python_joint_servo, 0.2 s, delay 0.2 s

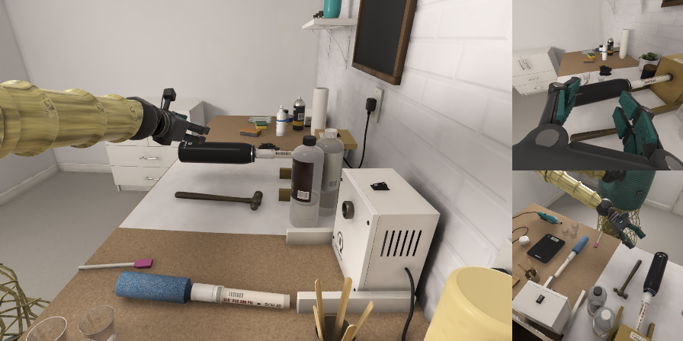R joints 157 72 18 131 40 14 84, 700 -290 269, 78 50 -37, 40 -86 -32, 68. Torso joints 620. Camera 346 -1000 504, 58 70 -43, 77 -64 -1
arm.servo_j([2.745, 1.257, 0.317, 2.278, 0.696, 0.244, 1.461])
arm.gripper.move(0.068)
torso.move(0.620)

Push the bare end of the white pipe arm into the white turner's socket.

arm.servo_j([2.949, 1.225, 0.080, 2.290, 0.915, 0.411, 1.419])
